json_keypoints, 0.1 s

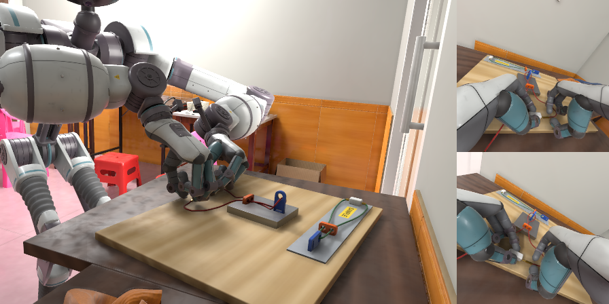R 738 -90 799, 5 -1 -100, 100 4 5, 4, tips 24 41 133, 27 76 136, 9 54 92. L 729 -24 810, 18 -82 -55, -98 -21 0, 1, tips 23 -43 153, 24 -72 154, 9 -56 78. Base. Camera 1256 -577 1078, -63 74 -24, 75 66 6
{"right": {"points": [731.4, -88.7, 918.7, 725.9, -91.0, 798.3, 749.6, -90.0, 799.5], "thumb": [24.2, 40.7, 133.3], "index": [26.7, 75.7, 135.5], "middle": [9.0, 53.9, 92.3]}, "left": {"points": [708.2, 73.9, 876.6, 719.1, -26.2, 810.4, 739.7, -21.7, 810.4], "thumb": [23.3, -42.9, 152.7], "index": [24.1, -72.4, 154.3], "middle": [8.6, -56.3, 78.0]}, "base": [0.0, 0.0, 0.000]}

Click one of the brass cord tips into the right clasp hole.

{"right": {"points": [738.4, -86.5, 916.8, 727.9, -88.7, 796.7, 751.4, -86.2, 797.0], "thumb": [24.3, 40.1, 133.3], "index": [26.9, 75.9, 135.5], "middle": [9.0, 53.9, 92.4]}, "left": {"points": [708.1, 73.9, 876.2, 719.4, -26.0, 810.0, 739.0, -21.8, 809.9], "thumb": [24.5, -59.2, 147.6], "index": [26.8, -55.8, 148.5], "middle": [8.6, -56.3, 78.1]}, "base": [0.0, 0.1, 0.000]}
